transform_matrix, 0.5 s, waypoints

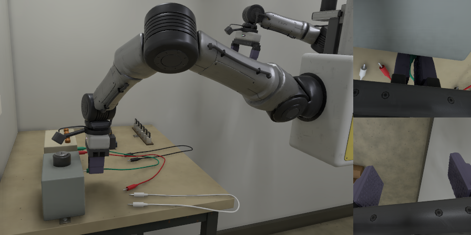R 504 59 357, 7 12 -99, 96 27 9, 94. L 218 689 56, 0 5 -100, 100 0 0, 10. Base. Camera -586 781 405, 90 -36 -24, -36 -93 5
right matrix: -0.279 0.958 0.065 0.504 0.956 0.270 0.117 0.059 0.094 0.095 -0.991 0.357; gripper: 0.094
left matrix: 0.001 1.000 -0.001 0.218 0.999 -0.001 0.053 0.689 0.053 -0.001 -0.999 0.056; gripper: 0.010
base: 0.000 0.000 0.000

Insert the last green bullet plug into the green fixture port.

right matrix: -0.279 0.958 0.065 0.504 0.956 0.270 0.116 0.059 0.094 0.095 -0.991 0.357
left matrix: -0.006 1.000 0.005 0.217 0.999 0.006 0.052 0.698 0.052 0.006 -0.999 0.058; gripper: 0.001
base: 0.000 0.000 0.001
